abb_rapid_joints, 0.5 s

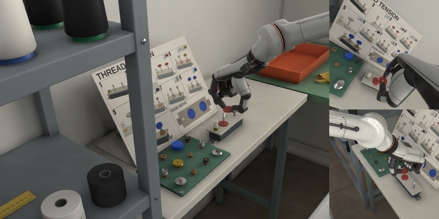R joints 7 -14 129 -3 33 -15, 530 -26 88, 0 1 -100, 100 -6 0, 12, tips 24 42 155, 25 86 157, 9 64 90, -14 61 80, -31 59 73. Torso joints 304. Base. Camera -41 831 656, 62 -62 -48, -72 -69 -5
MoveAbsJ [7.0,-14.4,129.3,-3.5,32.9,-15.3], vmax, fine, tool0;
g_MoveTo 12.1;
Set_thumb [24.4,41.9,154.9];
Set_index [25.2,86.3,156.8];
Set_middle [8.7,64.2,89.6];
Set_ring [-14.1,61.2,80.0];
Set_little [-31.3,59.2,72.5];
Set_torso [303.8];
Set_base [0.0,0.0,0.0];

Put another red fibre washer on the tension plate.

MoveAbsJ [17.2,-9.3,125.5,13.4,35.0,-44.1], vmax, fine, tool0;
g_MoveTo 0.0;
Set_thumb [25.2,49.1,151.8];
Set_index [26.2,80.6,153.9];
Set_middle [8.8,64.2,89.5];
Set_ring [-14.3,61.5,79.6];
Set_little [-30.8,59.2,72.5];
Set_base [0.2,-0.2,0.0];
